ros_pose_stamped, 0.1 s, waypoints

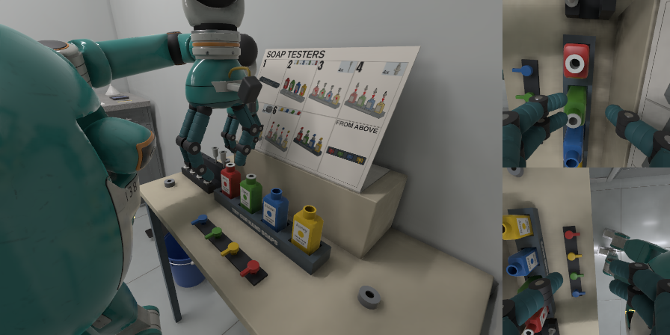R 295 -122 275, -1 0 -100, -96 -29 1, 49, tips 0 -33 145, 12 32 147, -12 32 146. L 421 119 197, 0 -1 -100, 95 32 0, 39, tips 0 29 146, 12 -28 146, -12 -27 147. Base. Camera 211 -440 427, 34 83 -44, 92 -38 0
right_pose: {position: {x: 0.2947, y: -0.1219, z: 0.2751}, orientation: {x: 0.803, y: -0.596, z: -0.003, w: 0.001}}
right_gripper: {position: 0.0487}
right_thumb: {thumb_x: 0.0000, thumb_y: -0.0335, thumb_z: 0.1455}
right_index: {index_x: 0.0115, index_y: 0.0325, index_z: 0.1467}
right_middle: {middle_x: -0.0115, middle_y: 0.0322, middle_z: 0.1464}
left_pose: {position: {x: 0.4207, y: 0.1186, z: 0.1974}, orientation: {x: 0.585, y: 0.811, z: -0.003, w: 0.002}}
left_gripper: {position: 0.0392}
left_thumb: {thumb_x: 0.0000, thumb_y: 0.0290, thumb_z: 0.1456}
left_index: {index_x: 0.0115, index_y: -0.0276, index_z: 0.1462}
left_middle: {middle_x: -0.0115, middle_y: -0.0270, middle_z: 0.1467}
base: {forward: 0.0000, left: 0.0000, turn_left: 0.000}

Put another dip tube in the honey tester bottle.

right_pose: {position: {x: 0.2946, y: -0.1217, z: 0.2756}, orientation: {x: 0.806, y: -0.592, z: -0.003, w: 0.001}}
right_gripper: {position: 0.0488}
right_thumb: {thumb_x: 0.0000, thumb_y: -0.0330, thumb_z: 0.1455}
right_index: {index_x: 0.0115, index_y: 0.0320, index_z: 0.1467}
right_middle: {middle_x: -0.0115, middle_y: 0.0325, middle_z: 0.1464}
left_pose: {position: {x: 0.4014, y: 0.1475, z: 0.1975}, orientation: {x: 0.586, y: 0.810, z: -0.003, w: 0.002}}
left_gripper: {position: 0.0393}
left_thumb: {thumb_x: 0.0000, thumb_y: 0.0289, thumb_z: 0.1449}
left_index: {index_x: 0.0115, index_y: -0.0276, index_z: 0.1461}
left_middle: {middle_x: -0.0115, middle_y: -0.0272, middle_z: 0.1464}
base: {forward: 0.0000, left: 0.0003, turn_left: 0.000}
